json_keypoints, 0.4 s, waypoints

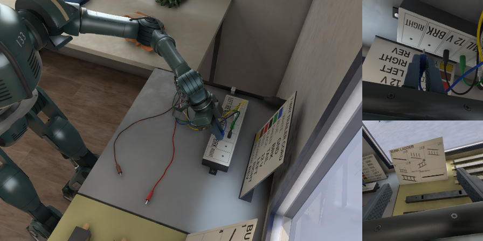R 369 -453 433, 89 30 -34, 28 -96 -9, 110. L 640 258 108, 53 6 -85, -24 97 -8, 11. Base. Camera 806 -364 919, -28 58 -77, 87 48 4
{"right": {"points": [262.3, -488.5, 473.8, 351.2, -390.9, 439.3, 387.8, -515.1, 427.2]}, "left": {"points": [576.8, 250.7, 209.6, 636.5, 273.5, 106.8, 644.0, 243.5, 109.2]}, "base": [0.0, 0.0, 0.000]}

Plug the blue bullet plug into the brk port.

{"left": {"points": [588.8, 258.8, 186.9, 655.9, 280.8, 89.4, 659.2, 261.0, 89.3]}, "base": [-0.1, 0.0, 0.000]}
